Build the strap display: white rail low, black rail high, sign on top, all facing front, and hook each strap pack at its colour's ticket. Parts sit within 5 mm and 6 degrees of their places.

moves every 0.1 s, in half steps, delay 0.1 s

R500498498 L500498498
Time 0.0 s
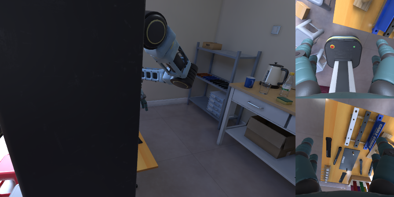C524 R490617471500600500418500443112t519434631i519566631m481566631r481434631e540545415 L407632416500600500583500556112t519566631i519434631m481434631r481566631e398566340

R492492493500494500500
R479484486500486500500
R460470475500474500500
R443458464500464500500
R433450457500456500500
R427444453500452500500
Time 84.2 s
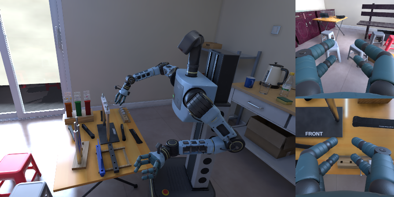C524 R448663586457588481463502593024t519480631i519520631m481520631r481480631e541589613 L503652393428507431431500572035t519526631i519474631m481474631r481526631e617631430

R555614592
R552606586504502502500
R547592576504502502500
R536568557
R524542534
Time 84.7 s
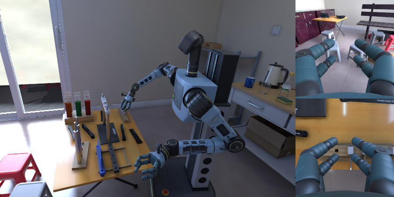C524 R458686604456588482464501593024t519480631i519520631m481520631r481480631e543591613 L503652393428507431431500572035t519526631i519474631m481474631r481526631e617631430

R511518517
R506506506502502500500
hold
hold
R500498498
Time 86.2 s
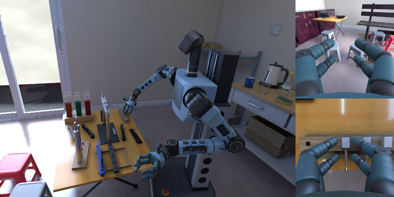C524 R460698607456588483465500594024t519480631i519520631m481520631r481480631e541597612 L503652393428507431431500572035t519526631i519474631m481474631r481526631e617631430

hold
hold
R500500498
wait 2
Rt500505500i500495500m500495500r500505500
hold
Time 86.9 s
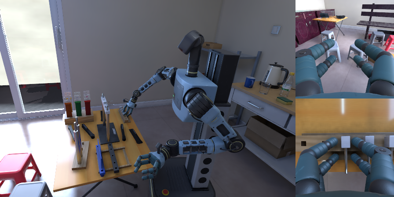C524 R460700607456588483465500594024t519480631i519520631m481520631r481480631e540599611 L503652393428507431431500572035t519526631i519474631m481474631r481526631e617631430

Rt500506500i500494500m500495500r500505500
Rt500506500i500494500m500495500r500505500
Ri500494500m500496500r500505500
Rt500509496i500485494m500487495r500513495
Rt500516491i500473486m500477487r500523487
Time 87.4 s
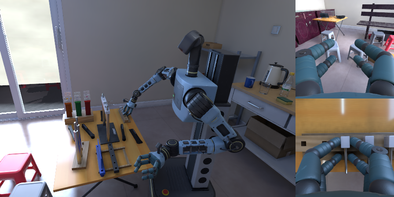C524 R460700607456588484465500594013t519487632i519516632m481512631r481488631e540599612 L503652393428507431431500572035t519526631i519474631m481474631r481526631e617631430

R500498498t500516491i500473485m500478487r500522487
R500492498t500513494i500477489m500487493r500513493
R502476498m500487493r500513493
R500456498t500509496i500483492m500492496r500508496
R500434496t500505498i500489495m500498499r500502499
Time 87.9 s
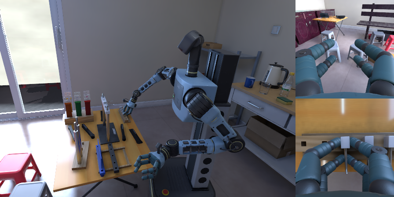C524 R460698607456588484465500594010t519488630i519514631m481505628r481495628e541597612 L503652393428507431431500572035t519526631i519474631m481474631r481526631e617631430

R497416490
R486400473t500507498
R475388454498498500500t500510496i500485493m500492496r500507496
R463384431t500512495i500481491m500489494r500511494
R456386417t500514494i500478490m500486493r500513493
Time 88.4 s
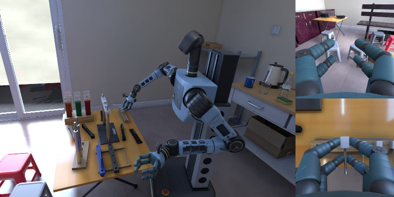C524 R459684604456588483465500594011t519487630i519514631m481506628r481494628e544589614 L503652393428507431431500572035t519526631i519474631m481474631r481526631e617631430

R453388406t500516493i500476488m500484492r500515492
R453388404500498500500t500518491i500473485m500482489r500518489
R455386402i500472484m500481488r500519488
R457386403t500515493i500475487m500485491r500516491
R457388401t500516493i500473486m500483490r500517490
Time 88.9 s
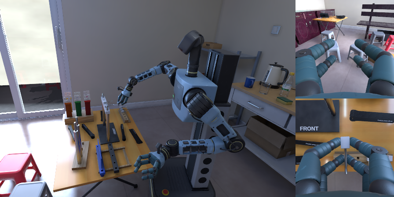C524 R449660585456588483464500593010t519488630i519514631m481505627r481494627e543587614 L503652393428507431431500572035t519526631i519474631m481474631r481526631e617631430

R458392397t500517492i500472484m500481489r500519489
R456396392t500515493i500475487m500485491r500516491e437536479
R454404392t500513494i500478489m500487493r500513493e422532470
R455416402500502502500t500507497i500486494m500496498r500505498e420526466
R462432417i500487494r500504498e430524467
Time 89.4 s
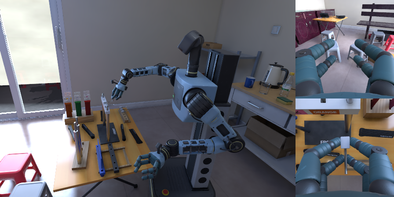C524 R441641566456588482463501593010t519488630i519514631m481505628r481494628e531593610 L503652393428507431431500572035t519526631i519474631m481474631r481526631e617631430

R476454444t500507498
Rt500508497i500486494m500494497r500506497
R495488488t500509497
hold
hold
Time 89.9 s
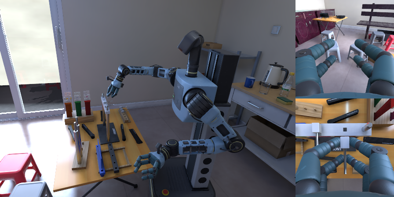C524 R436634557456588483464500593011t519487630i519514630m481506628r481494628e525595607 L503652393428507431431500572035t519526631i519474631m481474631r481526631e617631430

hold
R488502493502500498500
R473504488
R459506483504502498500
R455506483504502498500
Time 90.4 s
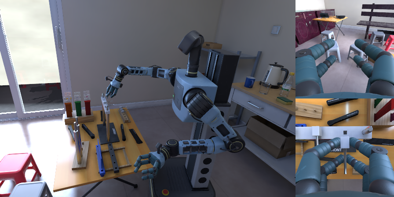C524 R433634556457589483464500593011t519487630i519514630m481506628r481494628e522597604 L503652393428507431431500572035t519526631i519474631m481474631r481526631e617631430

R467502486i500485494m500493497r500507497
R483502491t500512495i500482492m500490495r500510495
R494502496t500510496i500484493m500492496r500508496
R500506498t500508497i500487495m500495498r500505498
R500512498
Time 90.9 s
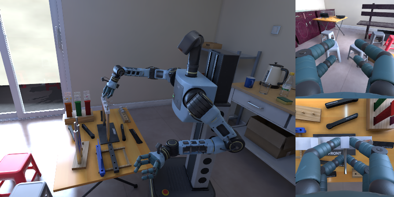C524 R429635555457589485465499594011t519487630i519514630m481506628r481494628e517599601 L503652393428507431431500572035t519526631i519474631m481474631r481526631e617631430

R500514498
hold
R502506500
hold
hold
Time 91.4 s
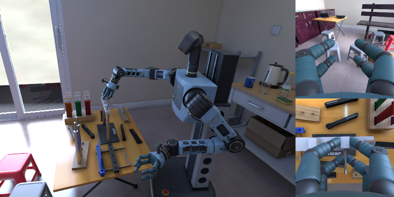C524 R429637554457589485465499594011t519487630i519514631m481506628r481494628e517599601 L503652393428507431431500572035t519526631i519474631m481474631r481526631e617631430

hold
hold
R502506498
R502512498
R502518498
R502520498
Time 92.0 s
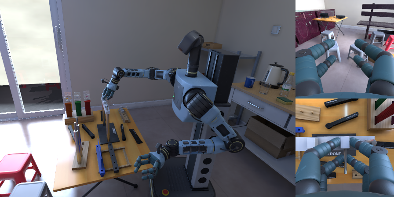C524 R429639554457589485465499594011t519487630i519514631m481506628r481494628e518600601 L503652393428507431431500572035t519526631i519474631m481474631r481526631e617631430

hold
R502508500
hold
hold
Rt500506498i500490496m500496498r500504498
Rt500502500i500497499m500499500r500501500
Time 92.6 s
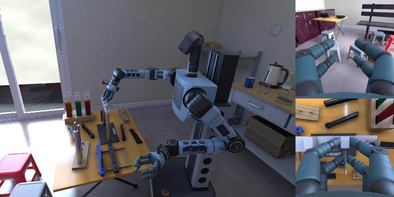C524 R429641554457589485465499594011t519487630i519514631m481506628r481494628e518600601 L503652393428507431431500572035t519526631i519474631m481474631r481526631e617631430

Rt500499500i500501500m500501500r500499500
Rt500497500i500503500m500503500r500497500
Rt500495500i500505500m500505500r500495500
hold
Rt500496500
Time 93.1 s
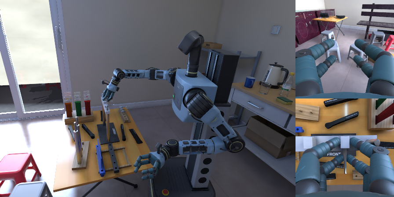C524 R429641555457589485465499594017t519484630i519517630m481510628r481490628e518600601 L503652393428507431431500572035t519526631i519474631m481474631r481526631e617631430

Rt500496500i500503500
R502498498i500503500
R502482498
R502462498i500503501
R504442500t500500501i500500501m500503501r500497501
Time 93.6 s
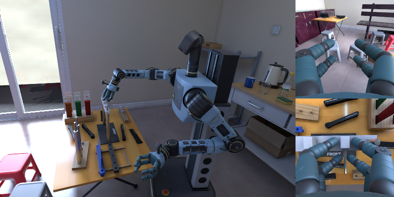C524 R429641555457589485465499594024t519480630i519520630m481512629r481488628e518600601 L503652393428507431431500572035t519526631i519474631m481474631r481526631e617631430

R510432503m500506502r500495502
R527440510500498498500m500507502r500494502
R549456520500496498500i500499500r500495502
R573480538500492498500m500504501r500496501
R588502553500490498500
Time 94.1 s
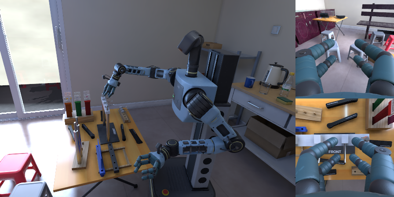C524 R433630556457589485464499593024t519480631i519520631m481518630r481482631e522596605 L503652393428507431431500572035t519526631i519474631m481474631r481526631e617631430

R588524563500488496500
R575546564500488496500
R552568556500488496500
R529584544500488496500
R508588533500488496500
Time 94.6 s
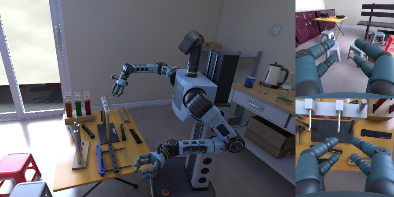C524 R447637567460590482457499590024t519480631i519520631m481520631r481480631e537589612 L503652393428507431431500572035t519526631i519474631m481474631r481526631e617631430

R496582522500490498500
R493558512
hold
hold
hold
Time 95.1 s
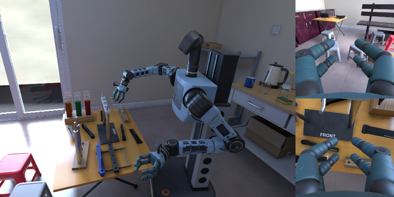C524 R446649571462590480453500588024t519480631i519520631m481520631r481480631e537591612 L503652393428507431431500572035t519526631i519474631m481474631r481526631e617631430

hold
hold
B500501498
B499503492
B499506482
B499509472
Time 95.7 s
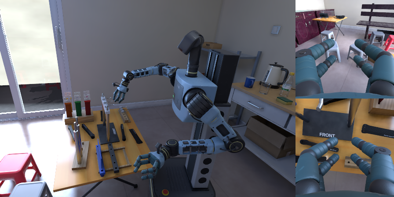C524 R448650572461590480454500589024t519480631i519520631m481520631r481480631e540591612 L502652394427507432432501573035t519526631i519474631m481474631r481526631e616631428

B499513463
B498516454
B498519445
B498521438
B497523432
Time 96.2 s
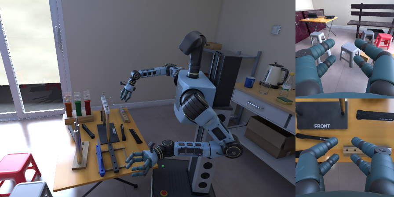C524 R464650584459590487468500595024t519480631i519520631m481520631r481480631e563591608 L489652399417507444444500583035t519526631i519474631m481474631r481526631e607631414

B497525426
B498527421
B498528418
B498528416
B497529414
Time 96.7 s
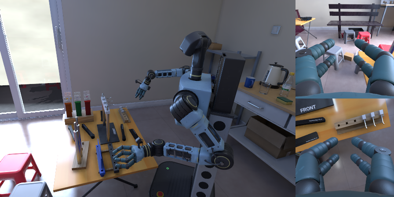C524 R496650598457590498495500600024t519480631i519520631m481520631r481480631e599591594 L470652414405507469469500595035t519526631i519474631m481474631r481526631e586631396

B497529414
B497529415
B498528418
B498527421
B498525426
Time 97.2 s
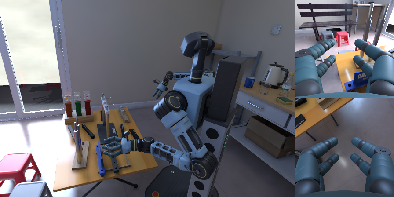C524 R530649604458590510523500597024t519480631i519520631m481520631r481480631e625591574 L455652433400507496496500600035t519526631i519474631m481474631r481526631e565631385

B498523431
B498521438
B498519445
B498516454
B498513462
